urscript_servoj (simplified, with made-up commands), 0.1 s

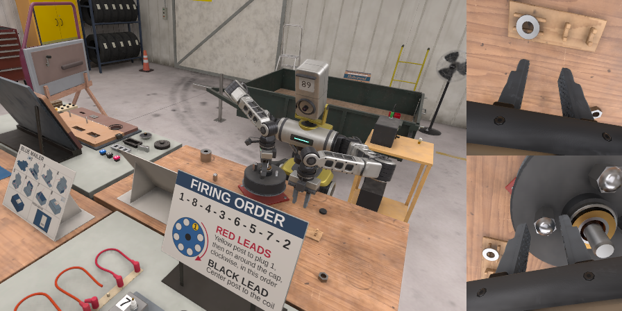R joints 140 23 -122 113 -49 69 128, 354 -72 163, 0 0 -100, -86 -51 0, 35. L joints 104 37 -89 94 -78 98 -123, 459 150 151, 0 -1 -100, 2 100 -1, 36. Torso joints 321. Base. Camera 1434 421 865, -75 -46 -47, -55 84 6
right: servoj([2.4368, 0.3980, -2.1289, 1.9640, -0.8583, 1.2072, 2.2375])
right: rq_move(173)
left: servoj([1.8105, 0.6393, -1.5554, 1.6432, -1.3616, 1.7095, -2.1430])
left: rq_move(172)
set_torso([0.321])
set_base([0.000, 0.000, 0.0000])

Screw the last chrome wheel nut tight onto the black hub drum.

right: servoj([2.4499, 0.4011, -2.1155, 1.9535, -0.8417, 1.2297, 2.2312])
left: servoj([1.8105, 0.6400, -1.5554, 1.6446, -1.3616, 1.7092, -2.1423])
